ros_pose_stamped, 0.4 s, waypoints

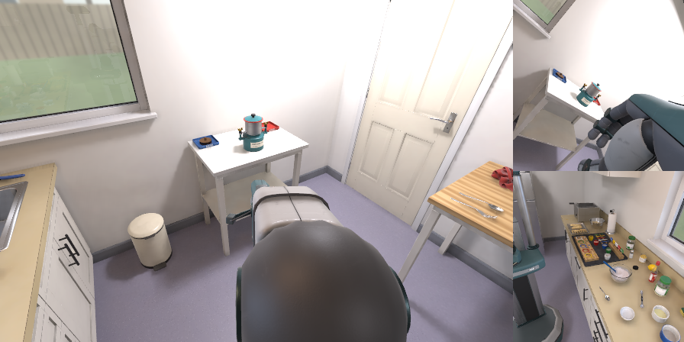R 394 -299 277, 28 -27 -92, 66 -64 39, 27, tips 15 26 125, 24 68 126, 6 68 125. Base. Head -46 33. Camera 2 109 769, 59 -60 -55, -72 -70 0
pose: {position: {x: 0.3945, y: -0.2993, z: 0.2771}, orientation: {x: 0.902, y: 0.384, z: 0.079, w: 0.183}}
gripper: {position: 0.0269}
thumb: {thumb_x: 0.0152, thumb_y: 0.0258, thumb_z: 0.1246}
index: {index_x: 0.0236, index_y: 0.0677, index_z: 0.1257}
middle: {middle_x: 0.0060, middle_y: 0.0677, middle_z: 0.1254}
base: {forward: 0.0000, left: 0.0000, turn_left: 0.000}
head: {pan: -0.797, tilt: 0.578}

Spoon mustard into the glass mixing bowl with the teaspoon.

pose: {position: {x: 0.3951, y: -0.2981, z: 0.2769}, orientation: {x: 0.902, y: 0.384, z: 0.079, w: 0.183}}
gripper: {position: 0.0267}
thumb: {thumb_x: 0.0151, thumb_y: 0.0262, thumb_z: 0.1241}
index: {index_x: 0.0236, index_y: 0.0676, index_z: 0.1257}
middle: {middle_x: 0.0060, middle_y: 0.0672, middle_z: 0.1250}
base: {forward: 0.0616, left: 0.0070, turn_left: 0.239}
head: {pan: -0.796, tilt: 0.577}
